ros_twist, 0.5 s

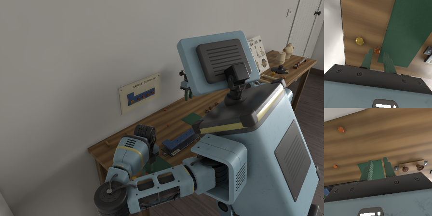R 539 -298 897, 0 0 -100, -9 -100 0, 30. L 379 262 831, 0 0 -100, -10 -99 0, 30. Base. Camera -144 779 1623, 54 -65 -53, -77 -64 -1

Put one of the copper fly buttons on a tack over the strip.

right_twist: {linear: {x: 0.000, y: 0.000, z: 0.000}, angular: {x: 0.00, y: 0.00, z: 0.00}}
right_gripper: {position: 0.030}
left_twist: {linear: {x: 0.006, y: 0.002, z: -0.028}, angular: {x: 0.00, y: 0.00, z: 0.00}}
left_gripper: {position: 0.030}
cmd_vel: {linear: {x: 0.000, y: 0.000}, angular: {z: 0.000}}
